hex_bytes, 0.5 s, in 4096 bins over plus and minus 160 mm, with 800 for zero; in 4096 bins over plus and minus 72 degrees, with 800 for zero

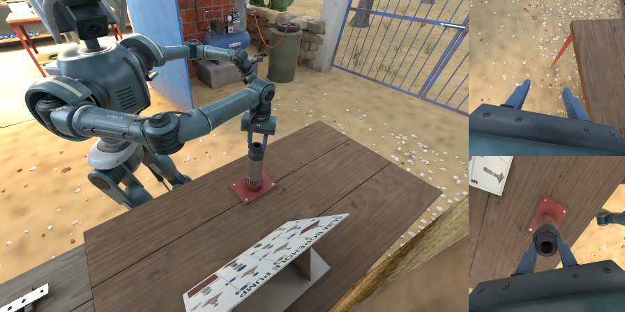R 78 497 579, 0 100 -1, -97 0 25, 39. L 126 530 1073, 49 86 11, 23 -1 -97, 64. Base. Camera 725, 0 69 73, 100 1 0

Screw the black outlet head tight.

7FC7FA8048018006FE86D8008008008008008006B0800800800
